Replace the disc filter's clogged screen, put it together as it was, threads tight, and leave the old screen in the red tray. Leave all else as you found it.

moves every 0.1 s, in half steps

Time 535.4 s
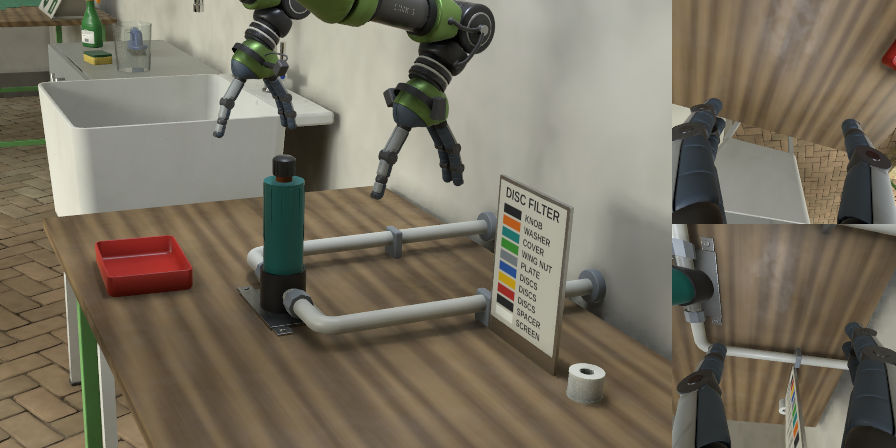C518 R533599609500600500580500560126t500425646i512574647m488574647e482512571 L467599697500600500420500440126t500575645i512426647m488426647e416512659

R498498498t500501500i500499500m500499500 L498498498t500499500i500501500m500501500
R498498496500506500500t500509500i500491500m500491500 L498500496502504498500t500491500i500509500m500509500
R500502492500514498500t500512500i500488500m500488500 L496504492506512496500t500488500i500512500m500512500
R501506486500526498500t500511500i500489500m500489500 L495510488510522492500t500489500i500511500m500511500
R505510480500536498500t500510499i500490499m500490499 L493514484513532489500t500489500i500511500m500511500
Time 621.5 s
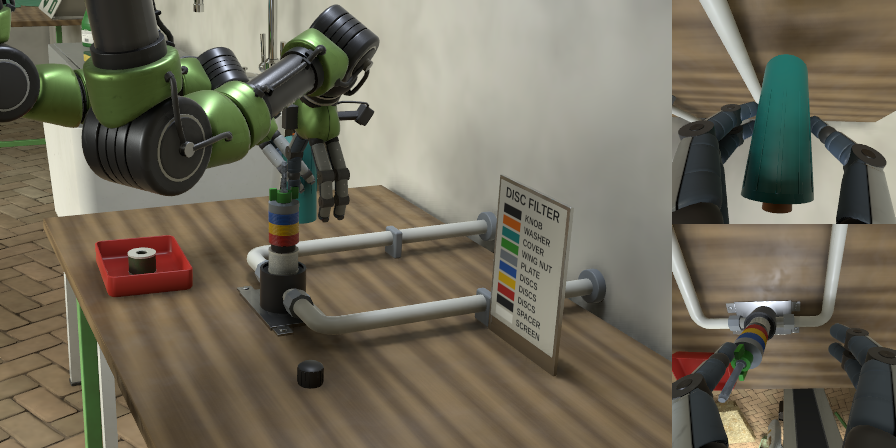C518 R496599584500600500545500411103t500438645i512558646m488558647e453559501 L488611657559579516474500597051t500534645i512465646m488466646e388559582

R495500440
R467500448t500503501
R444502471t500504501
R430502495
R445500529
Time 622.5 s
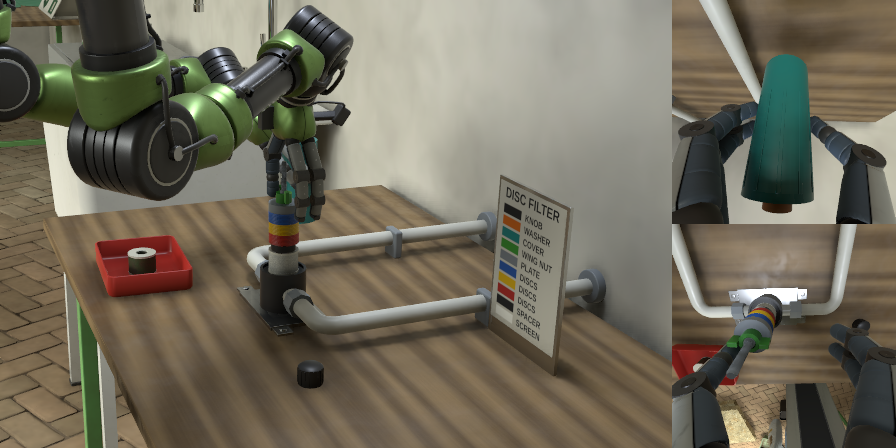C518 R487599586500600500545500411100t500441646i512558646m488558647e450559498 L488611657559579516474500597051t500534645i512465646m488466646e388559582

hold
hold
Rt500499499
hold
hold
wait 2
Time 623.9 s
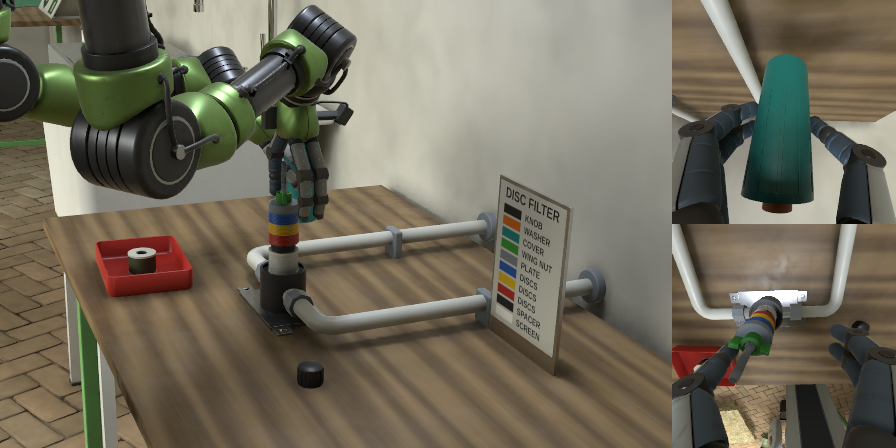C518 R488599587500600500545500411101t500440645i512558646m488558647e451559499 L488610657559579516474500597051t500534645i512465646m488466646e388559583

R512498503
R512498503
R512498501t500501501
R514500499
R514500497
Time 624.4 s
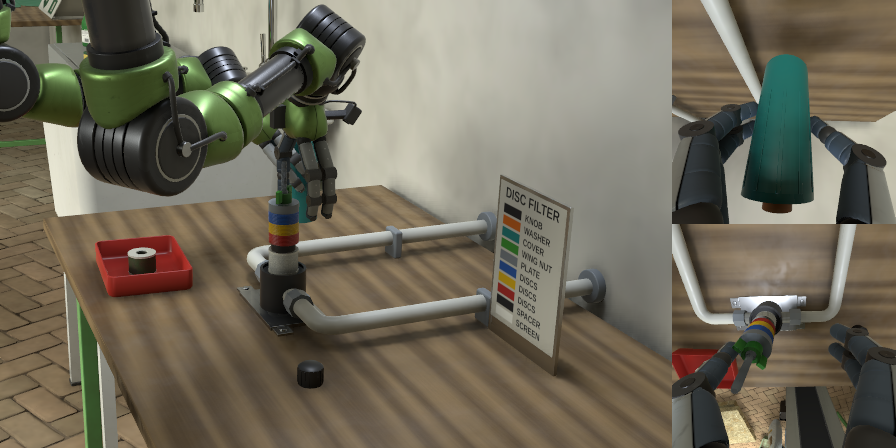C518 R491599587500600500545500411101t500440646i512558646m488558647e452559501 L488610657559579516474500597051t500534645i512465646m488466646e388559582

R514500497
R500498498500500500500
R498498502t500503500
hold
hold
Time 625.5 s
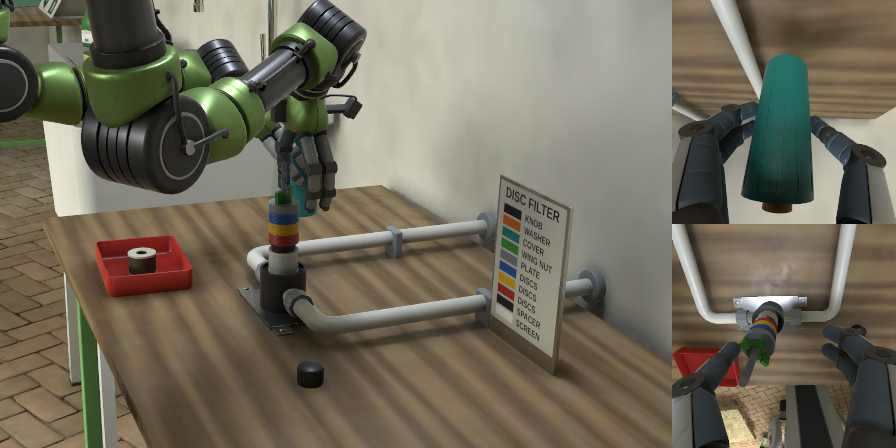C518 R491596589500600500546500411090t500441646i512548646m488548647e453558502 L488606655559579516474500597051t500534645i512465646m488466646e387559582

R490410504t500499500i500488500m500488500 L496400452500510500500
R495408478t500499499i500488500m500488500 L493390432500518500500
R499426442t500503500i500498500m500498500 L492392416500524500500
R501460406t500501500i500499500m500499500 L491398406500528500500
R504490384t500509500i500496500m500496500 L493402402500530502500
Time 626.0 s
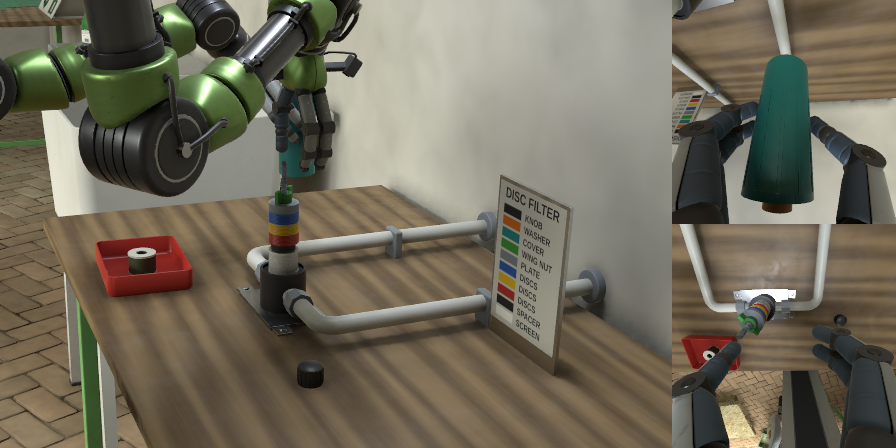C518 R491581579500600501545501411080t500442646i512539646m488539647e453559500 L487584640561579507489500599051t500534645i512465646m488466646e382560578

R506520378t500511500i500495500 L493404400498530502500
R508544381t500511500 L493404398498530502500
R509568393498502498500t500511500 L493410396498530500500
R509586407t500511500 L493416392498530500500
R510600417t500507500 L492438384498524500500
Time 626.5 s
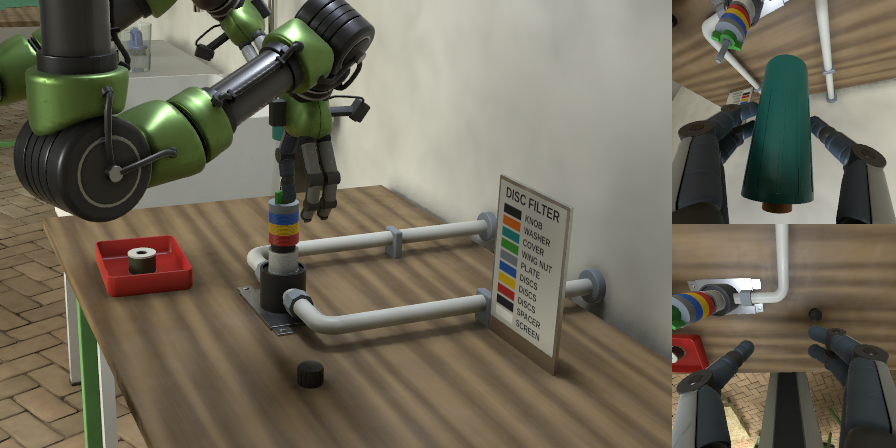C518 R493593556500600500545500411058t500459646i512534647m488534647e441560484 L485565617560580494510500599051t500534645i512465646m488466646e379560576

R512606421t500507499i500493499m500493499 L492462376
R512608425t500502500i500499500m500499500 L492502382
R511610429t500504500i500498500m500498500 L491538398
R507612440t500502500i500503500m500503500 L493572430
R508614450 L494596464t500480495
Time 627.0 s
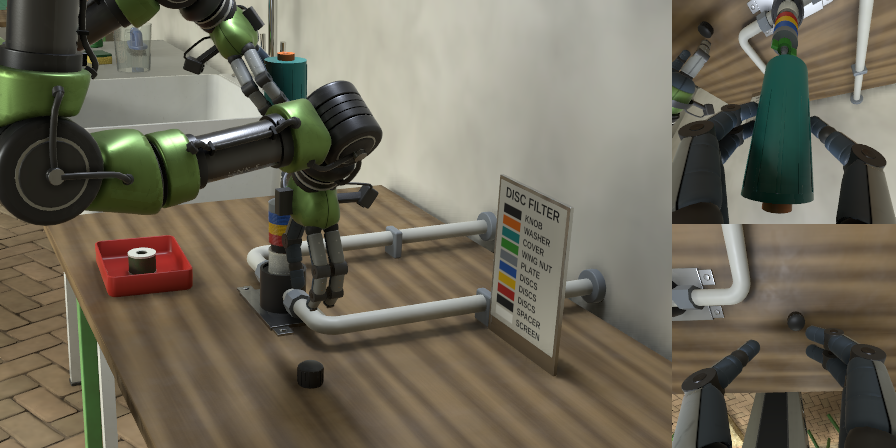C518 R495615542500600500545500411051t500464646i512532646m488532646e431559479 L484568597559580491514500599051t500534645i512465646m488466646e371560575

R504602464i500502500m500502500 L497608488
R503580476 L498612498
R501550486 L498610498
L496608498
L496592498
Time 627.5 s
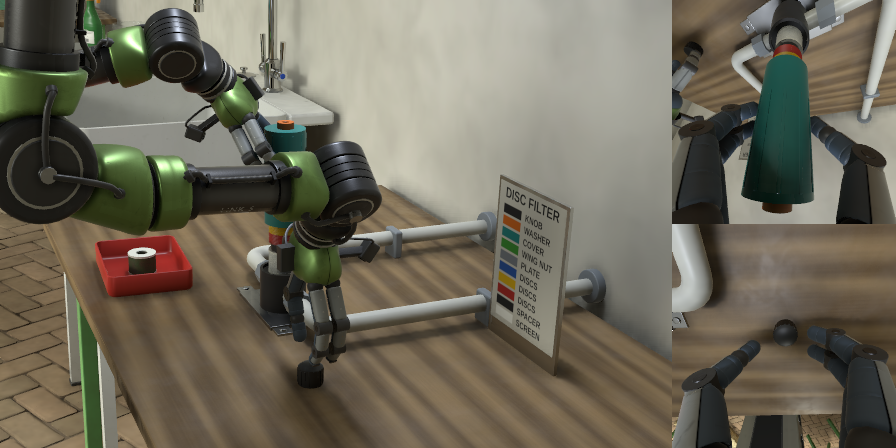C518 R496631537500600500545500411052t500465645i512533646m488534646e430559480 L484594595559580491514501599051t500534645i512465646m488466646e364559574

R498500500 L496572498
L496552498
L498542500
L498538500
L498536500
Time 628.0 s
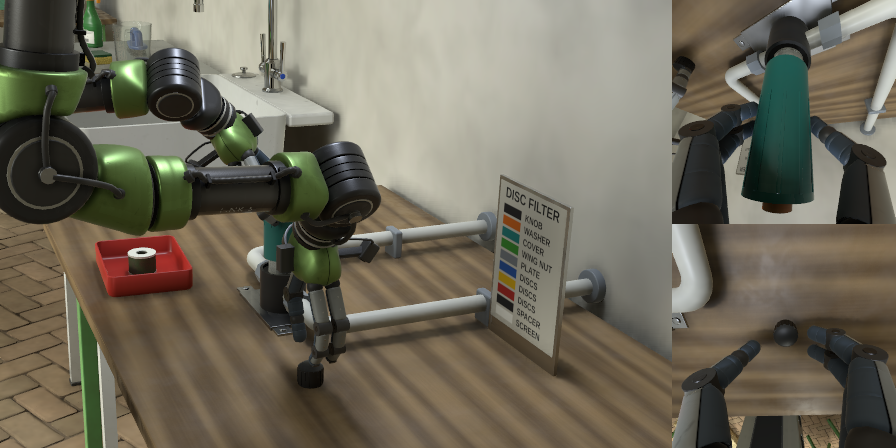C518 R496631537500600500545500411052t500465645i512533646m488534646e430559480 L484605595559580491514501599051t500534645i512465646m488466646e362559574

L498526500
L498514498
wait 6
L498498500
R498498500
hold
hold
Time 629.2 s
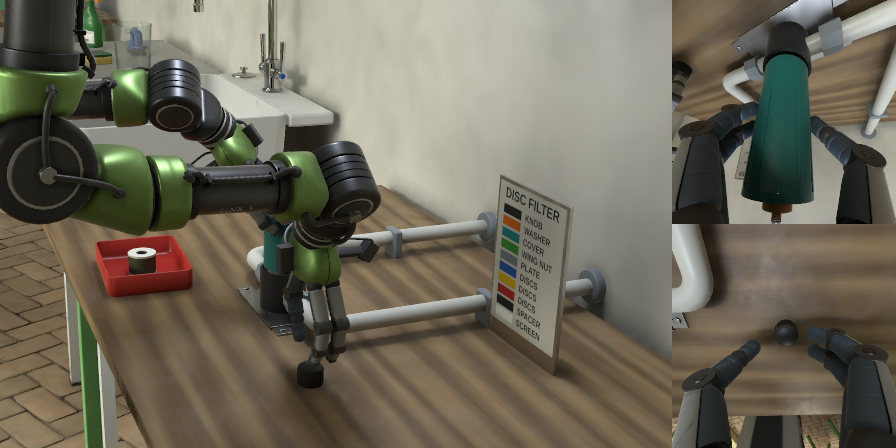C518 R496631537500600500545500411052t500465645i512533646m488534646e430559480 L484608595559580491514501599051t500534645i512465646m488466646e363559574

hold
R498512498
R496524498t500506499i500496500m500496500
R496534496t500503500i500497500m500497500
R496536498t500506499i500495499m500495499 L498500500
R496532498t500514497i500489498m500489498 L498502500
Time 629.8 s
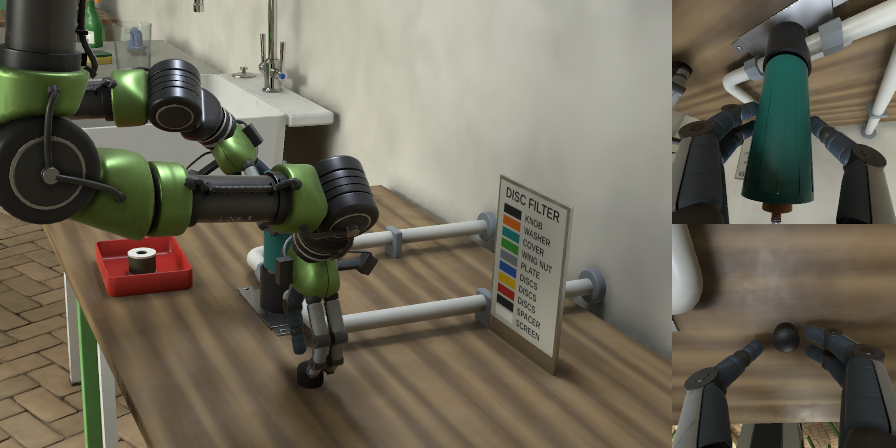C518 R496636537500600500545500411045t500469645i512531646m488531646e431559480 L484608596559580491514501599051t500534645i512465646m488466646e363559574

R496528498t500504500i500497500m500497500 L498504500
R498518498t500497501i500502501m500502501 L498504498
Rt500499502i500499501m500499501 L498506498
R498502498502498500500t500503501i500497501m500497501 L498506498
Rt500504500 L498508500
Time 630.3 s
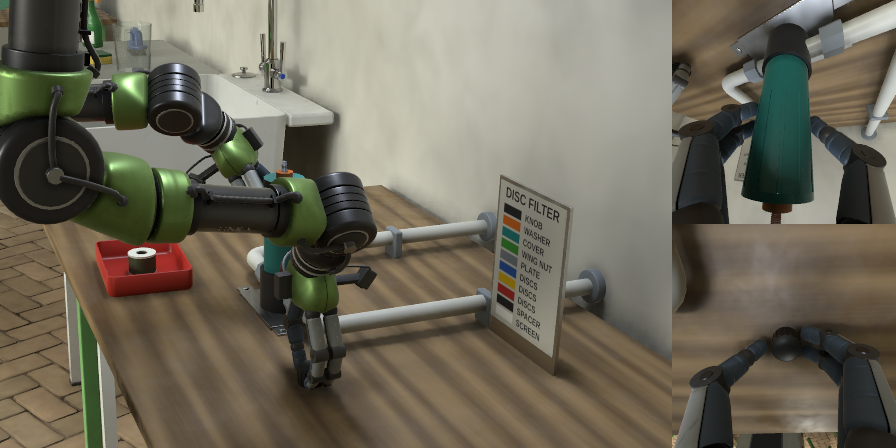C518 R496640537500600500545500411035t500474645i512526646m488526646e431559480 L484610595559580491514501599051t500534645i512465646m488466646e363559574

Rt500505500i500496500m500495500
R498498500t500504500i500495500m500495500
Rt500502499i500498499m500498499 L498498498
Rt500509497i500493498m500493498
Rt500516494i500487496m500488496
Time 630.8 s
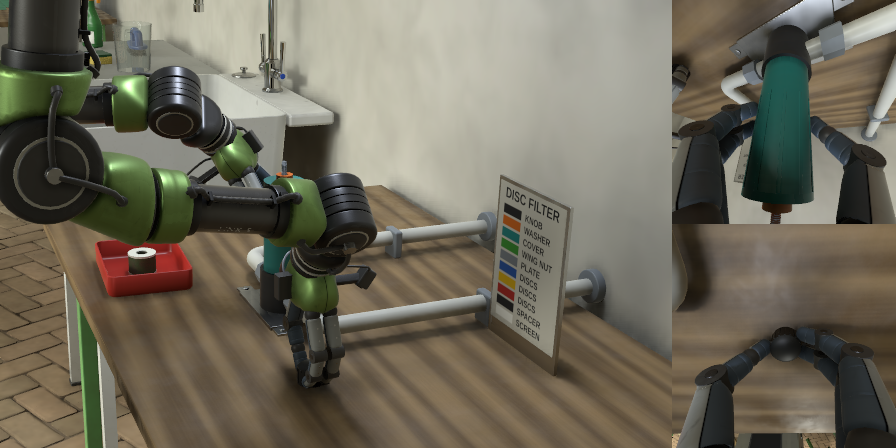C518 R496640537500600501545500411026t500478645i512522646m488521646e431559480 L484611596559580491514501599051t500534645i512465646m488466646e363559574

Rt500520492i500484495m500485495
Rm500485495
Ri500484495m500484495
L496498500
hold
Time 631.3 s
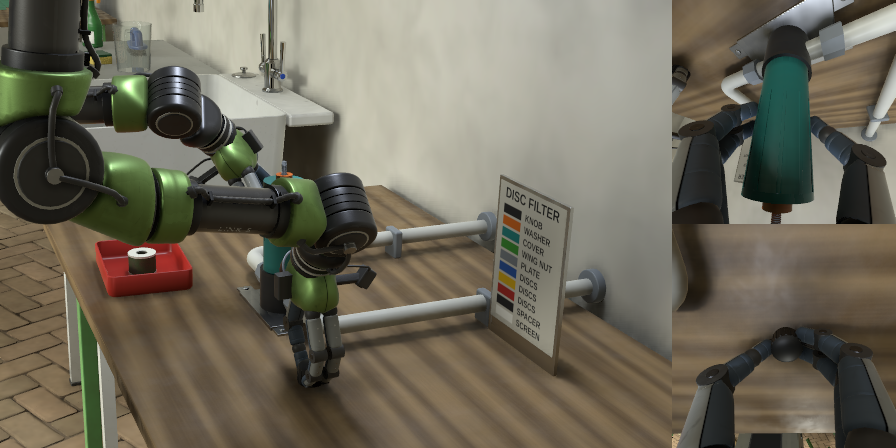C518 R496640537500600501545500411023t500481644i512521646m488520646e431559480 L484611595559580491514501599051t500534645i512465646m488466646e363559574

hold
hold
R498482498 Lt500485497i500514497m500515497
R498460500 L496498498t500495499i500505499m500505499
R498428502 L480496501t500501500i500499500m500499500
R496402508 L462494504t500502500i500498500m500498500
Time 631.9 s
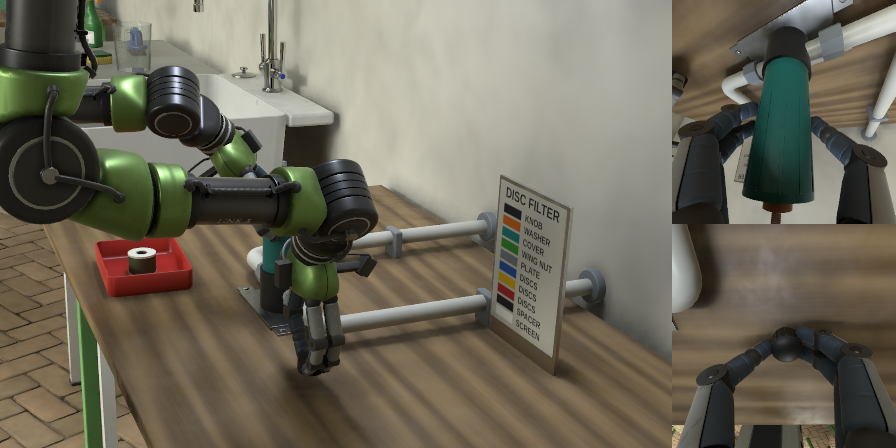C518 R496634537500600501545500411023t500481644i512521646m488520646e430559480 L483610596559580491514501599053t500536645i512465646m488465646e362559574

R493388524500494500500 L442488507502498500500t500503500i500496500m500497500
R488384547498486500500 L430484507t500504500i500495500m500497500
R485388567498482500500t500517494 L422474510500500498500t500512500i500488500m500489500
R484394579500478500500 L420468510500500498500t500513500i500487500m500487500
R482398585500478502500 L428468510500500496500t500511500
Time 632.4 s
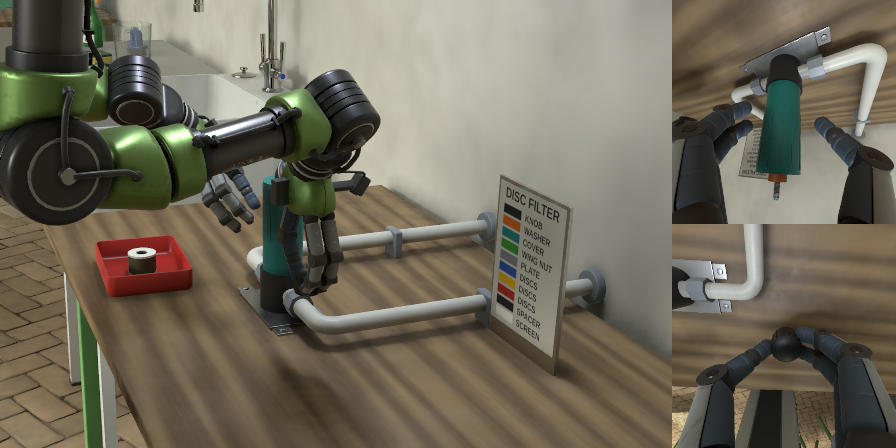C518 R493610547501600500554499416023t500481644i512521646m488520646e434559480 L469606598560580491514500599074t500546645i512455646m488455647e348555571

R482400587500476502500 L444474507i500495500
R482400587500476502500t500516494i500485495m500486495 L466484504
R480400587502476500500i500486495 L484492501
R480398587502478500500m500487495
R480402589500478500500
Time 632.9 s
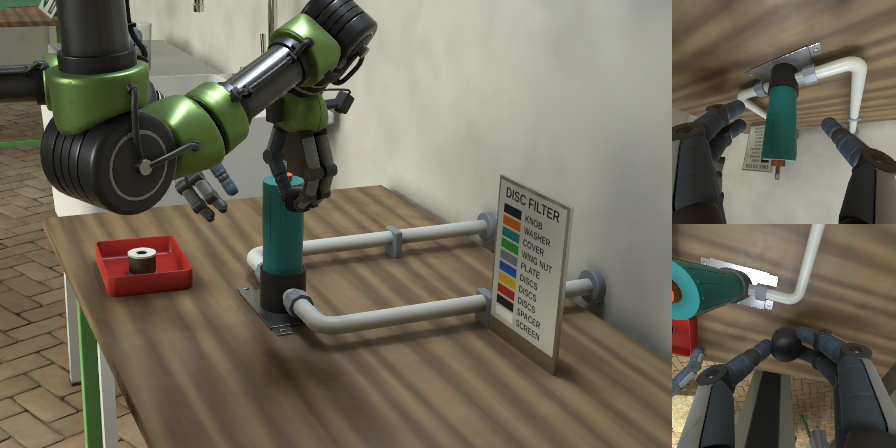C518 R490589566501600500567500426023t500480644i512520646m488520646e447560491 L462603599561579492514500599084t500551645i512450646m488450646e341553568

R481414597500480502500t500515494
R479432607500482502500
R477460611
R477486607
R480510581t500516494i500485495m500486495
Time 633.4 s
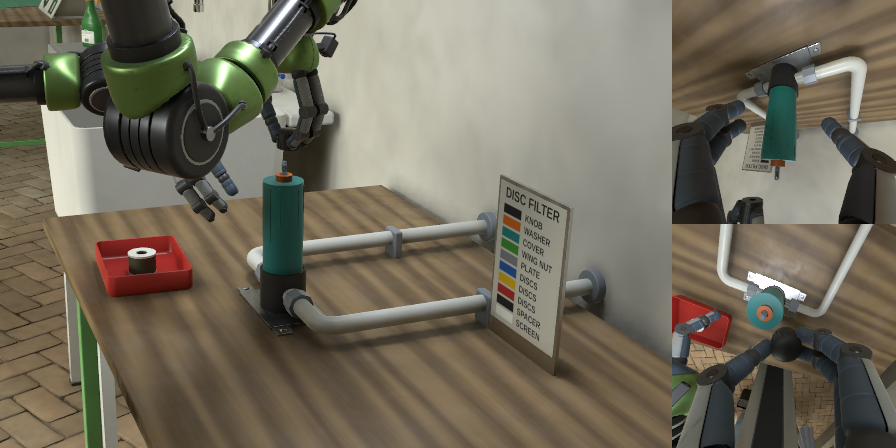C518 R486576589500600499575500434023t500480644i512520646m488520646e458556510 L462603599561579492514500599084t500551645i512450646m488450646e341553568

R486524551
R493522522
hold
hold
R500500498
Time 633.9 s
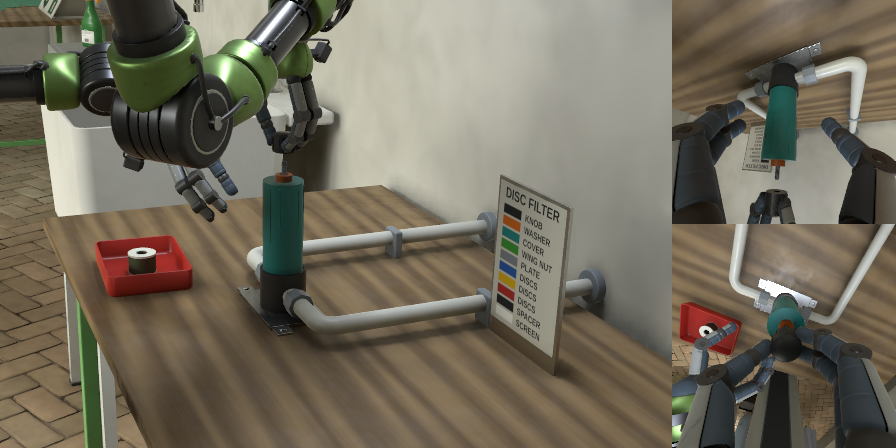C518 R484580596500600500575500434023t500480644i512520646m488520646e458555514 L462603599561579492514500599084t500551645i512450646m488450646e341553568

hold
hold
R498508498500500496500
R498516496498500492500
R498524496
R498526498
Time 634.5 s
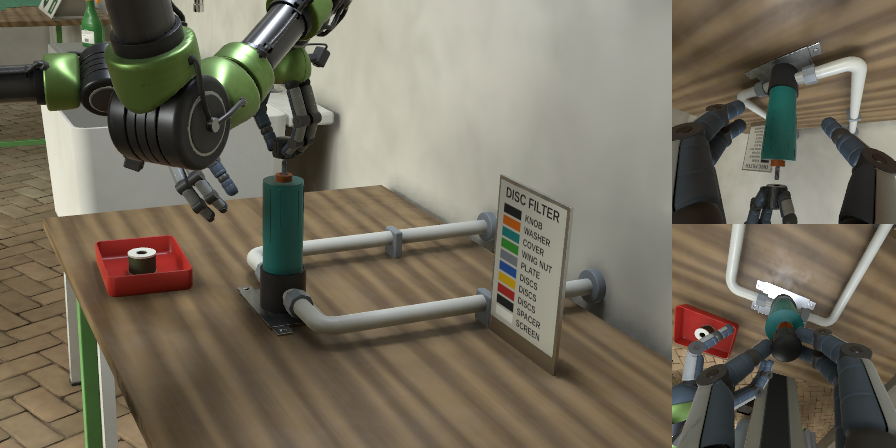C518 R484582596503600499575497434023t500480644i512520646m488520646e457555513 L462603599561579492514500599084t500551645i512450646m488450646e341553568

R498528498
R498526498500502500500
R498518498502514500500
R500510498502532500500
R500502500500560500500
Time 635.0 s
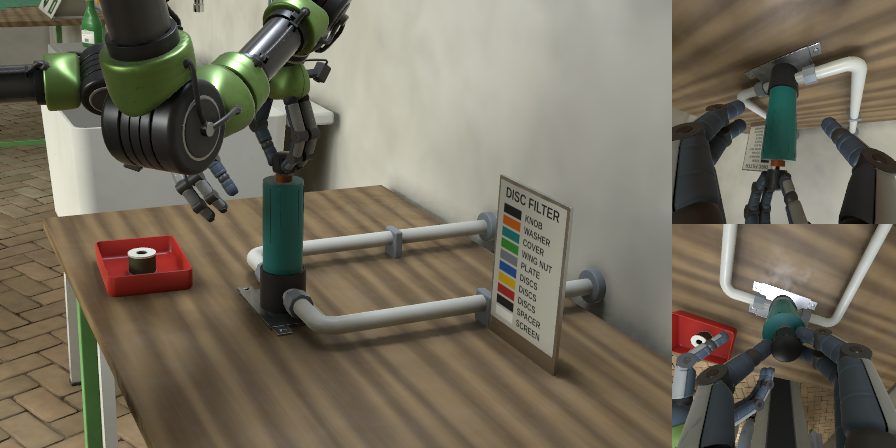C518 R484587595503600499570497429023t500480644i512520646m488520646e456556511 L462603599561579492514500599084t500551645i512450646m488450646e341553568

R498500500500584500500
R500500500500596500500
R500500500502592500500
R498500500502564500500
Rt500512496i500489496m500489496
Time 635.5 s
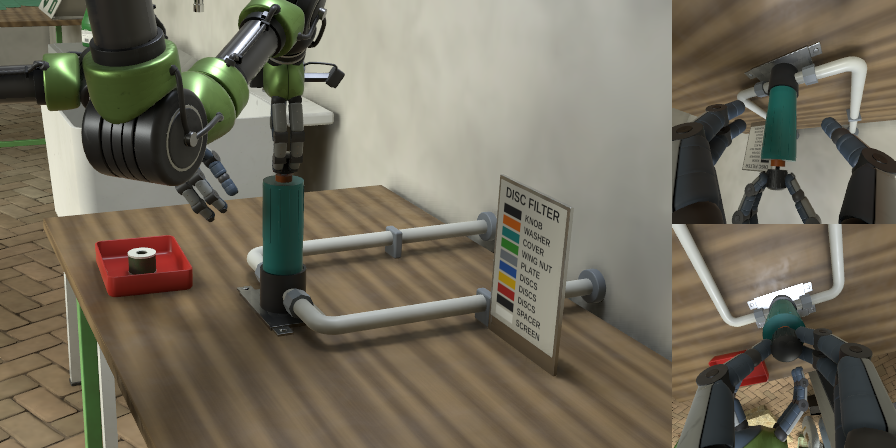C518 R484587596502600497517497402023t500480644i512521646m488520646e452558506 L462603599561579492514500599084t500551645i512450646m488450646e341553568

Rt500504499i500496499m500496499
R498500498t500499500i500501500m500501500
R500500496500492500500t500498500i500502500m500502500
R502498494500482500500t500497500i500503500m500503500 L498498498
R504496490502472500500t500496500i500504500m500504500
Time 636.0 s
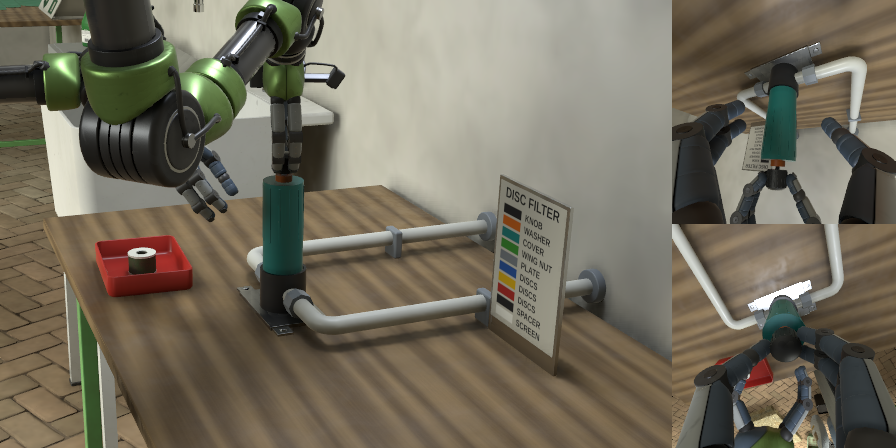C518 R484587596502600498517497401028t500478644i512523646m488522646e452558505 L462603599561579492514500599084t500551645i512450646m488450646e341553568

R505494486504464502500t500486500i500512500m500512500
R505494484504460502500t500475500i500519500m500519500
R505494484502460502500t500477500
R507494484502470502500t500489500m500511500
R511496481502482502500t500499500
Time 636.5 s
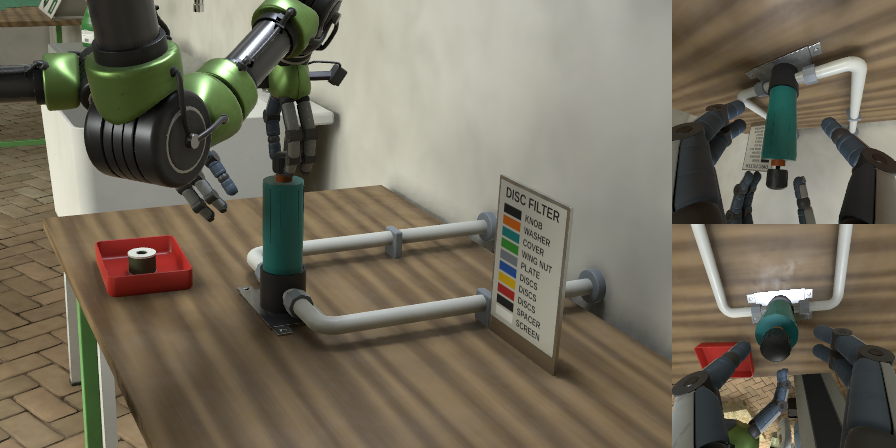C518 R486586593501600500542500409071t500453645i512541647m488541646e453558505 L462603598561579492514500599084t500551645i512450646m488450646e341553568

R515496481
R521498483500496500500
R527498487
R531500488
R535500480t500503501
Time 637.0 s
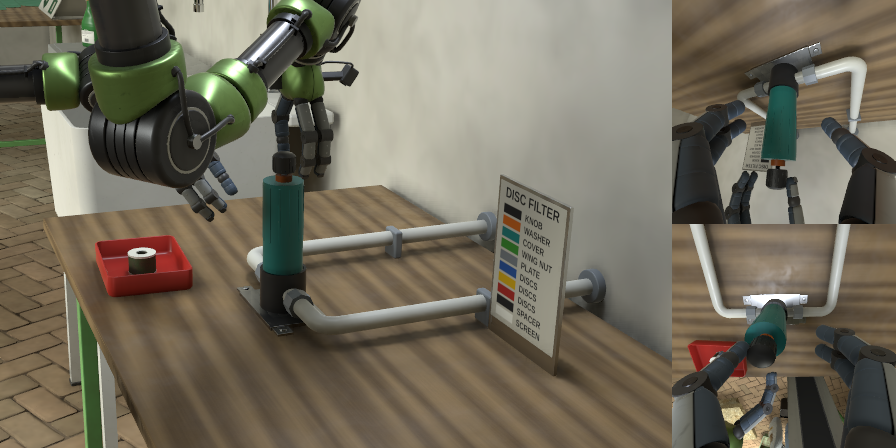C518 R490586590500600501546500411074t500452645i512543646m488542646e455558505 L462603599561579492514500599084t500551645i512450646m488450646e341553568

R532500468t500505501
R518500453t500507501
R497500442t500509500
R469502447t500509500
R446502461t500506500
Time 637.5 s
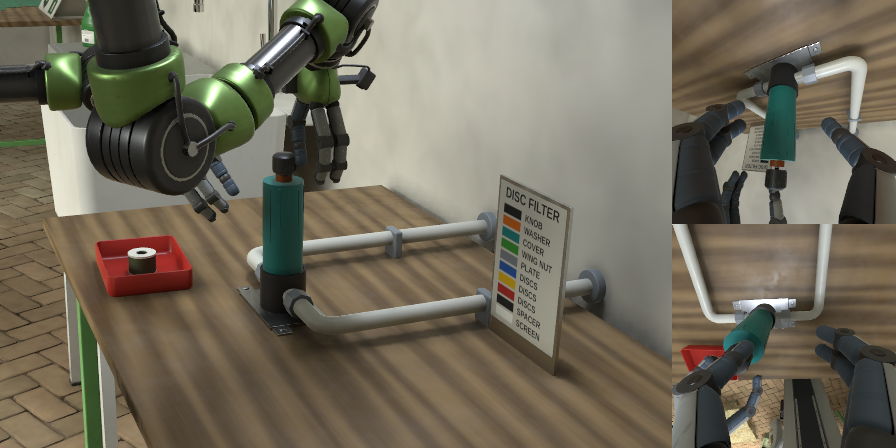C518 R494586582500600501544501410066t500460645i512543646m488542646e453559500 L462603599561579491514500599084t500551645i512450646m488450646e341552568

R437500491
R445500521t500497500
R468502546t500496500
R493502556t500493500
R523502553t500491500
